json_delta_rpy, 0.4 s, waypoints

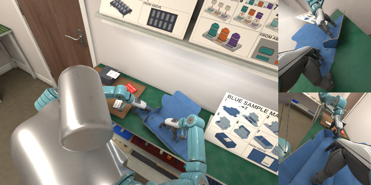R 490 -78 845, -15 1 -99, 2 100 1, 66, tips 15 -10 123, 15 99 125, 6 43 74. L 484 126 831, 12 -7 -99, -67 73 -13, 32, tips 18 -14 108, 16 -78 107, 6 -44 74. Base. Camera 17 -292 1741, 48 46 -75, 72 -69 3

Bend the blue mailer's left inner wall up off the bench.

{"right": {"position": {"x": -2.8, "y": -2.6, "z": -12.0}, "rotation": {"roll": -0.6, "pitch": 0.7, "yaw": 0.7}, "grip": 0.52, "thumb": {"thumb_x": -3.5, "thumb_y": 2.8, "thumb_z": 0.3}, "index": {"index_x": 1.2, "index_y": -8.8, "index_z": 2.0}, "middle": {"middle_x": 0.0, "middle_y": 0.0, "middle_z": -0.1}}, "left": {"position": {"x": 5.0, "y": -6.5, "z": 37.6}, "rotation": {"roll": -1.0, "pitch": -23.2, "yaw": 0.1}, "grip": 0.31, "thumb": {"thumb_x": -3.7, "thumb_y": -2.8, "thumb_z": -0.7}, "index": {"index_x": 0.0, "index_y": -0.1, "index_z": 0.0}, "middle": {"middle_x": 0.0, "middle_y": 0.0, "middle_z": 0.1}}, "base": {"forward": 0.1, "left": 0.1, "turn_left": 0.0}}
